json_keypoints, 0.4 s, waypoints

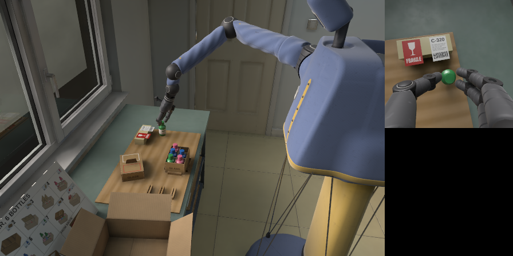R 853 -411 114, 32 -16 -93, -25 -96 8, 30, tips 0 -27 176, 15 26 178, -15 26 178. Base. Camera 396 1185 1060, 14 -84 -52, -99 -17 1
{"arm": {"points": [814.7, -391.1, 225.6, 859.1, -386.3, 111.5, 846.6, -434.8, 115.6], "thumb": [0.0, -26.9, 176.4], "index": [15.2, 25.7, 178.1], "middle": [-15.2, 25.9, 177.9]}, "base": [0.0, 0.0, 0.000]}

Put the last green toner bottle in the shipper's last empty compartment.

{"arm": {"points": [814.3, -391.1, 214.8, 859.2, -385.8, 100.8, 846.5, -435.0, 104.9], "thumb": [0.0, -27.3, 176.3], "index": [15.2, 26.4, 178.0], "middle": [-15.2, 26.5, 177.8]}}
